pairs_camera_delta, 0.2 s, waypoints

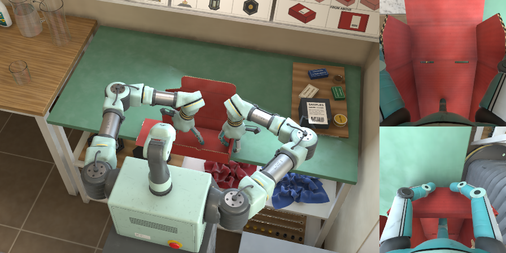R 177 74 1873, 2 62 78, -67 59 -45, 34, tips 0 -25 147, 22 13 147, -21 12 146. L -55 36 1909, -28 55 79, -25 -83 49, 142, tips 0 108 128, 94 -54 130, -96 -55 129. Base. Camera 1553, -1 -62 -79

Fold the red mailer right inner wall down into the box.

R: position x=+0 y=+0 z=+1 rotation rx=+0.0 ry=+0.2 rz=-0.2 grip=-1 thumb thumb_x=+0 thumb_y=-1 thumb_z=+0 index index_x=+0 index_y=+0 index_z=+0 middle middle_x=+3 middle_y=-1 middle_z=-1 | L: position x=-1 y=+4 z=+4 rotation rx=+0.4 ry=-1.7 rz=+2.0 thumb thumb_x=+0 thumb_y=+0 thumb_z=+0 index index_x=+3 index_y=-1 index_z=-2 middle middle_x=+6 middle_y=+1 middle_z=+5 | base forward=+0 left=+0 turn_left=+0.0
